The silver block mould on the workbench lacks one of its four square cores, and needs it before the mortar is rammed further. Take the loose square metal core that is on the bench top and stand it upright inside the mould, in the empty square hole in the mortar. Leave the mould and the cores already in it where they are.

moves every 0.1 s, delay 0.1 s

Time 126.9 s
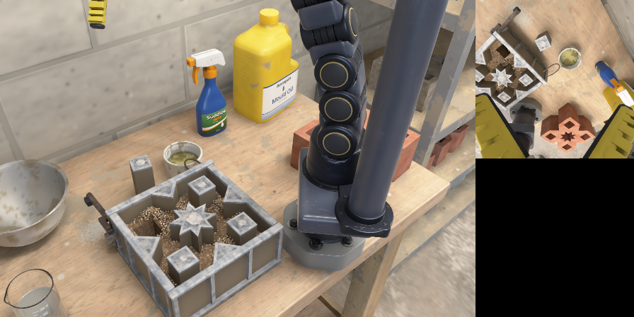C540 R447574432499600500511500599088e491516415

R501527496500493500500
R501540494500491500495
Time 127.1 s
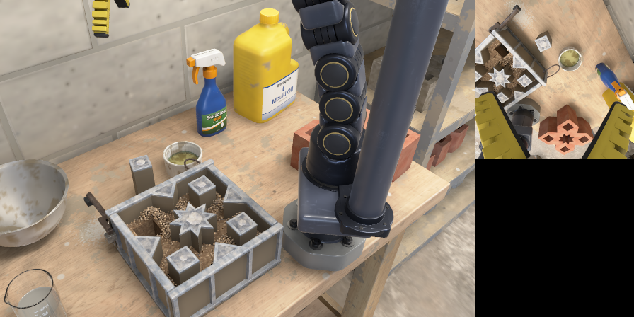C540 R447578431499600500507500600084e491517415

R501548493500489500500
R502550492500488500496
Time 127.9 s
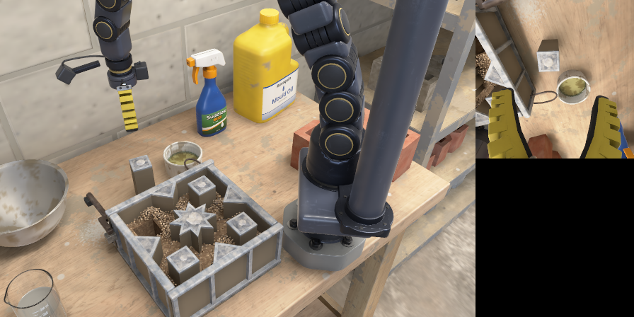C540 R448619425500600500472500596068e480535416

R502544496500493500500
R501532498500495501500
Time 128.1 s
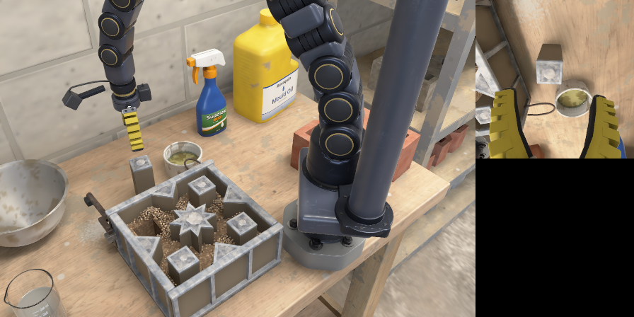C540 R448633424501600500463501593065e475542418

R500520500500496501500
R500507500
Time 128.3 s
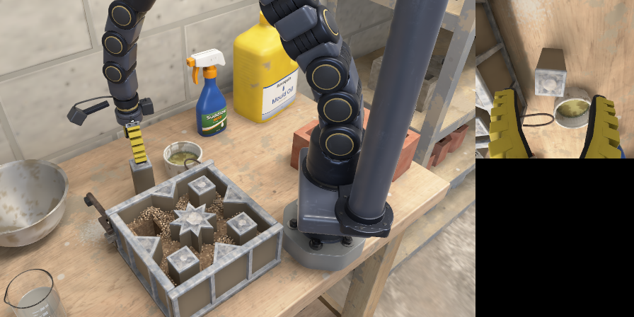C540 R448639424500600500460500592065e472547418

hold
hold
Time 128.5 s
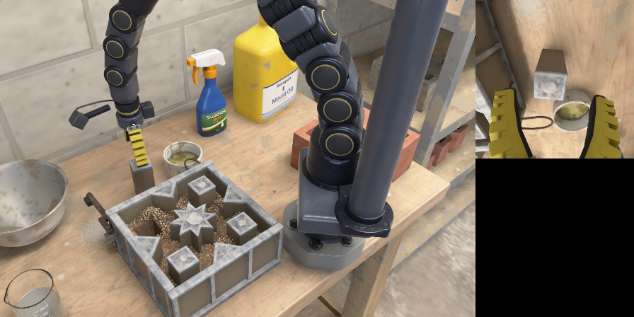C540 R448640424500600500459500591065e472549419

R500501500500500500491
R502507498
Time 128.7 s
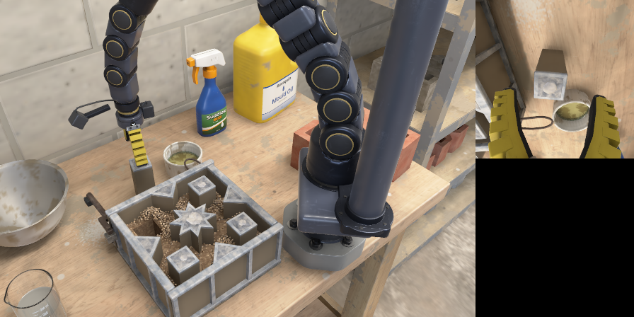C540 R448640424500600500459500591065e472548419

R504512497500499500489
R504515497500498500500
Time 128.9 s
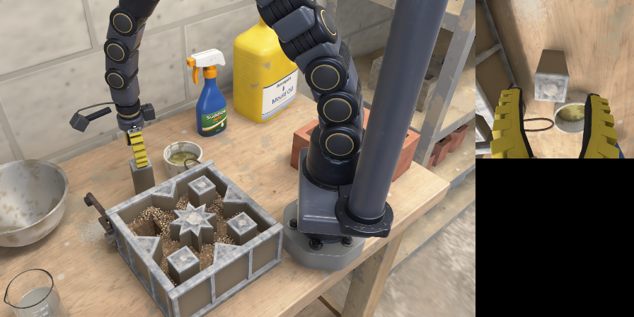C540 R449641424500600500459500591058e471549419

R503515498500499499496
R502514499
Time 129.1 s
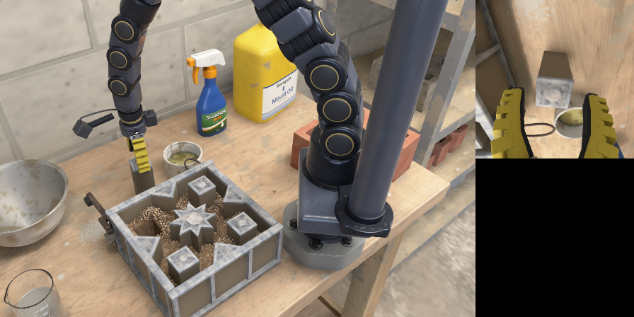C540 R449645423500600500457500590054e470551419

R501511500
R500506500
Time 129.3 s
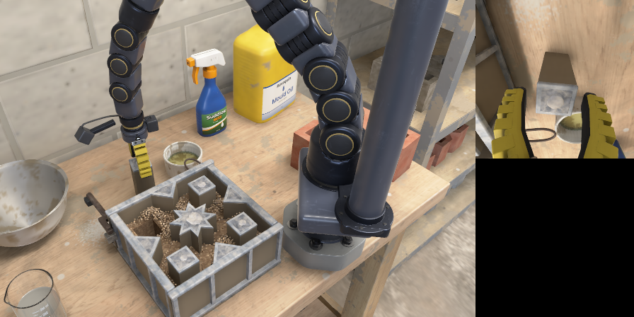C540 R450648423501600500458501591054e469554419

hold
R500500500500500501460
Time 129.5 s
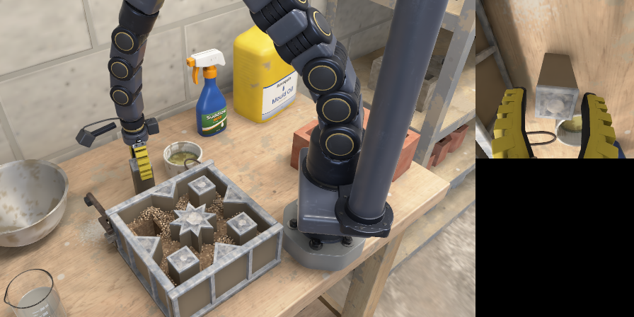C540 R450649423501600500458500591054e468555419

R500500500500500500460
R500500500500500500460
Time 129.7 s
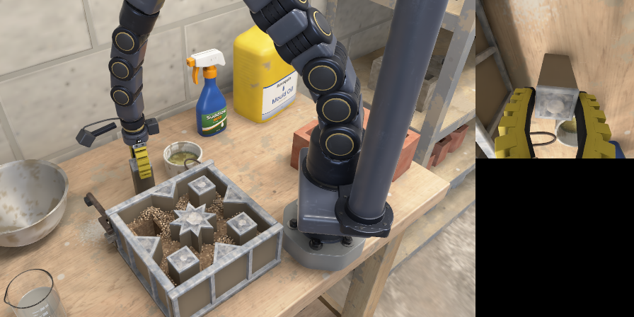C540 R450649423500600500458500591038e468555419

hold
hold
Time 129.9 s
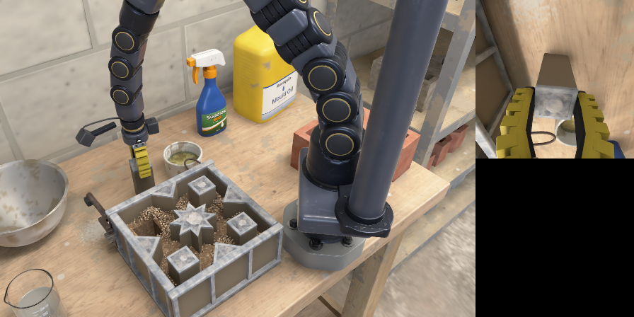C540 R450649423500600500458500591038e468555419

hold
R500493500
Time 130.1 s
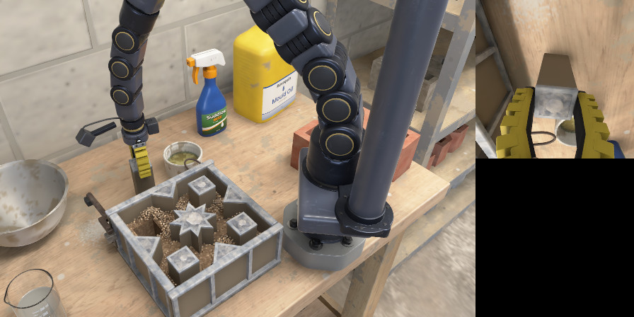C540 R450649423500600500458500591037e468555419

R500484500
R499472500
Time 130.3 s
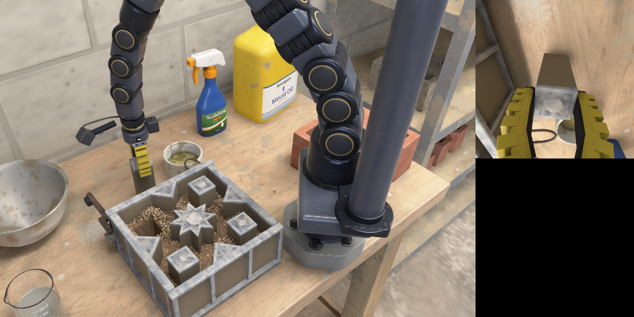C540 R450647423500600500458500591037e469554419

R499464500
R500460500
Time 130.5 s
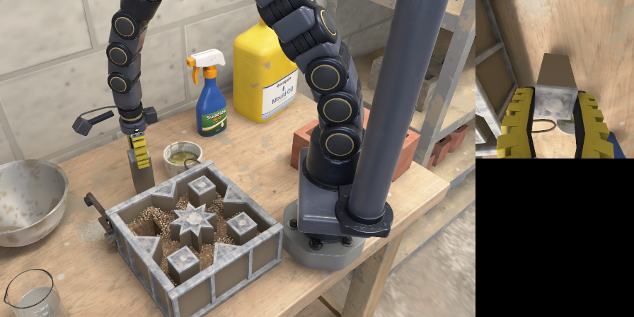C540 R450641423500600500458500591037e471550418

R499458500
R501459495
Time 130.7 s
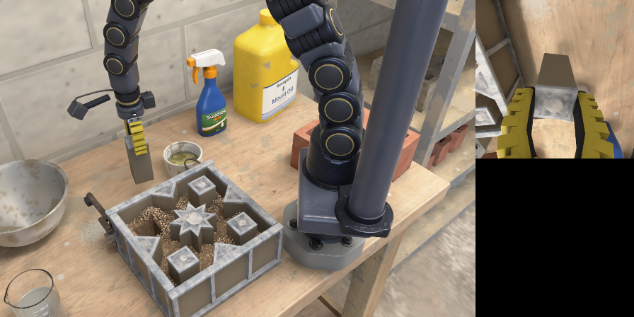C540 R450634423500600500458500591037e475544417

R501461489500499500500
R504469478498496501500
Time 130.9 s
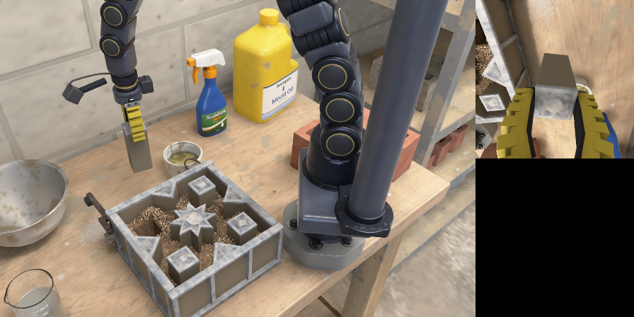C540 R450623421500600500457500590037e479537416

R507477466495492501500
R509487458493490501500
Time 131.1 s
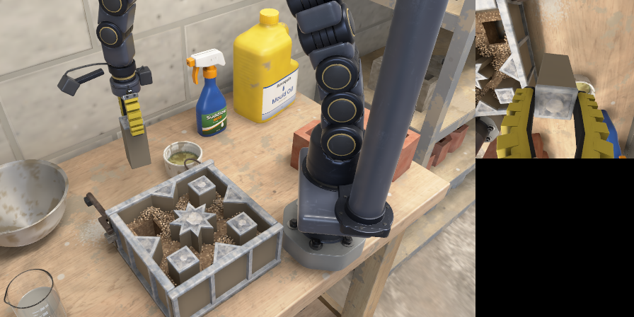C540 R452617415500600497454502589037e483533413

R510496455493490501500
R511501457494492501500
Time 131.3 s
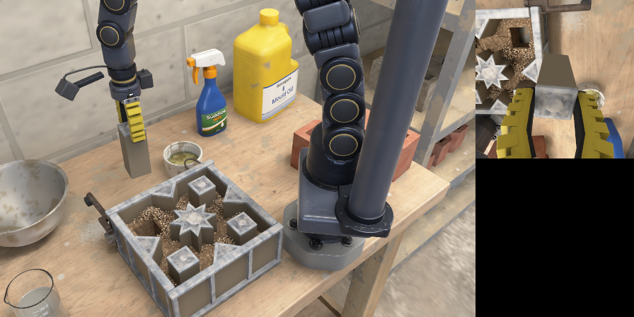C540 R454615406499600492447506584037e486530410

R509502462495493501500
R507501471496494501500
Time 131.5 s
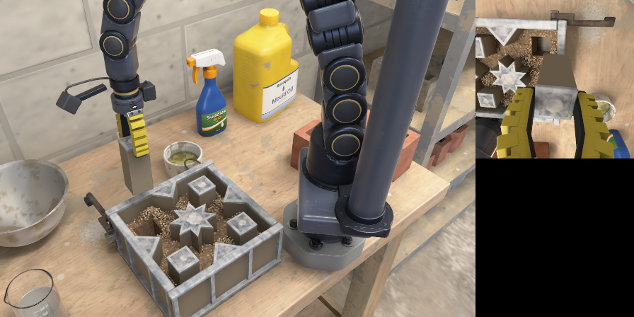C540 R456616398499599489443509582037e487530406

R505500480497496501500
R503499490498498500500
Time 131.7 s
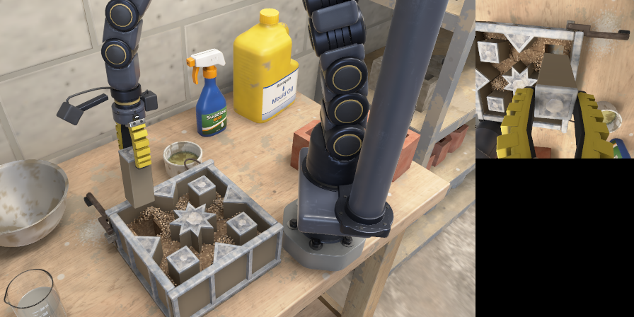C540 R458616391499599485438511578037e488530404

hold
hold
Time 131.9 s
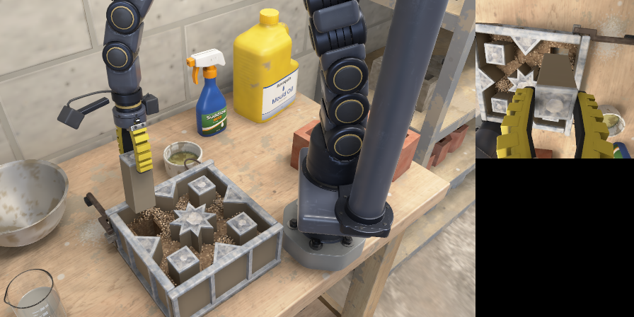C540 R458616389499599484438512577037e488530403

R500510500
R501522500500499501500
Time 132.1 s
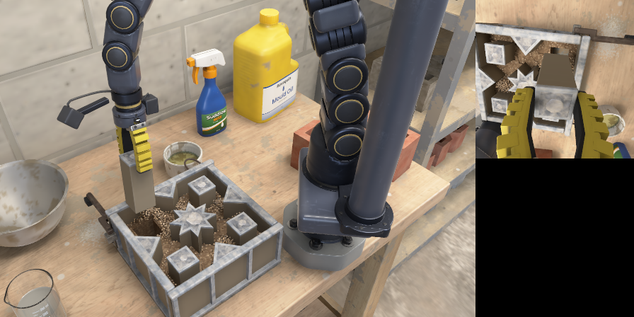C540 R458617389499599484438512577037e488530403

R502527500
R501527500
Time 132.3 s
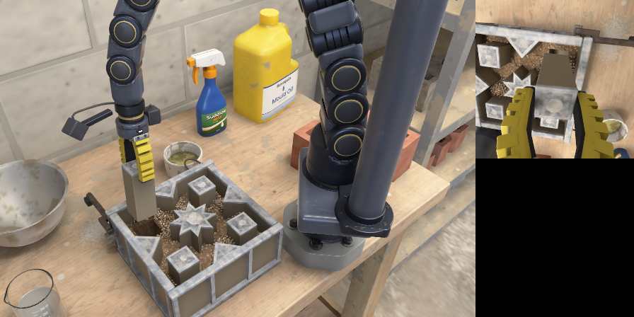C540 R458623389499599484437512577037e486533403

R501523500
R501518500
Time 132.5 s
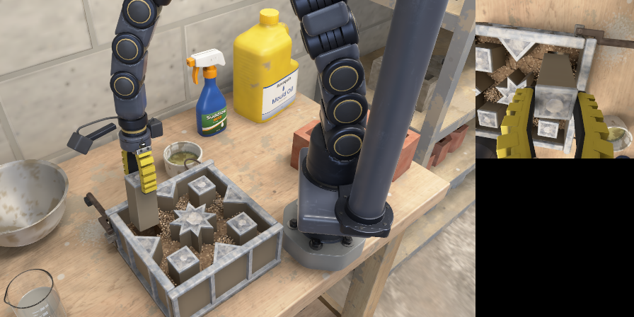C540 R458629389498599484437511577037e483537403

R501512501
R501506501
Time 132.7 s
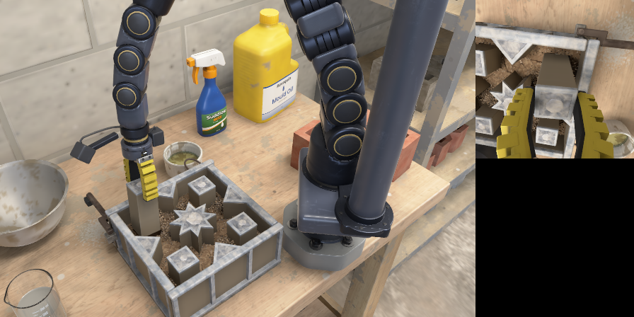C540 R459633389499599484437512577037e480540403

R500502504
R500502505501500500500
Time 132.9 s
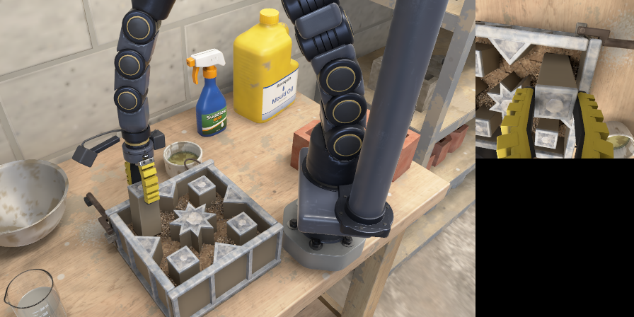C540 R459634389499599484437512577037e479542404

R500503501503500500500
R499504495507499500500
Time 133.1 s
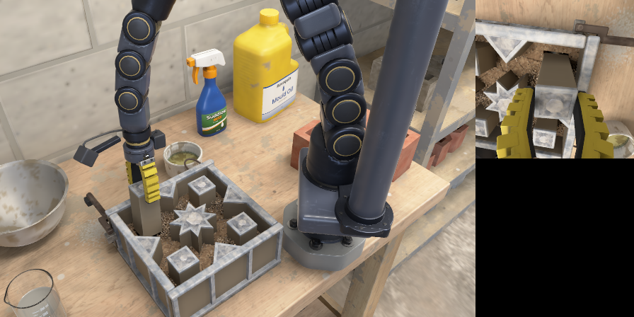C540 R459635390499599485437511577037e479542404

R498505490511499499500
R498506489512500499500
